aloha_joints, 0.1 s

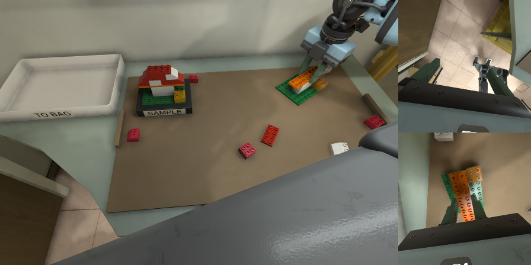R joints 127 72 -104 91 -88 82 -86, 501 -488 65, 2 0 -100, -96 -26 -2, 31. L joints 28 99 8 137 101 -87 47, 330 375 136, 0 0 -100, 0 -100 0, 110. Torso joints 367. Base. Head -20 58. Camera 190 -21 454, 50 -18 -85, -34 -94 0
[0.485, 1.729, 0.140, 2.387, 1.755, -1.526, 0.828, 1.00, 2.223, 1.256, -1.817, 1.592, -1.536, 1.432, -1.507, 0.28, 0.367, 0.000, 0.000, 0.000, -0.349, 1.013]

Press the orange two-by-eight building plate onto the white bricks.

[0.500, 1.719, 0.133, 2.389, 1.754, -1.538, 0.828, 1.00, 2.244, 1.260, -1.824, 1.601, -1.526, 1.447, -1.503, 0.00, 0.366, 0.000, 0.000, 0.000, -0.349, 1.013]
